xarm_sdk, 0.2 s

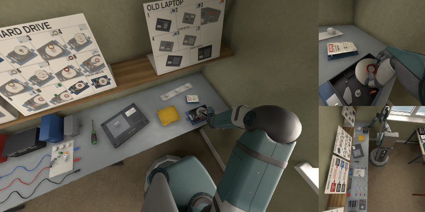R 415 431 29, -13 40 -91, 95 32 0, 16, tips 14 26 106, 17 69 107, 6 45 63. Base. Head 68 62. Camera -36 232 802, 18 43 -88, 93 -38 0
arm.set_servo_cartesian([415.4, 430.6, 28.5, 179.8, -24.6, 108.5])
arm.set_gripper_position(144)
arm.move_thumb(14.2, 25.8, 105.7)
arm.move_index(17.1, 69.1, 107.5)
arm.move_middle(6.5, 45.1, 62.9)
base.move(0.0, 0.0, 0.0)
head.move(67.9, 62.0)

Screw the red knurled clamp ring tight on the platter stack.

arm.set_servo_cartesian([415.3, 431.3, 26.7, 179.8, -24.6, 108.4])
arm.set_gripper_position(211)
arm.move_thumb(13.2, 19.8, 106.7)
arm.move_index(17.1, 74.1, 107.5)
arm.move_middle(6.5, 44.3, 63.0)
base.move(-0.1, 0.0, 0.1)
head.move(67.8, 62.0)
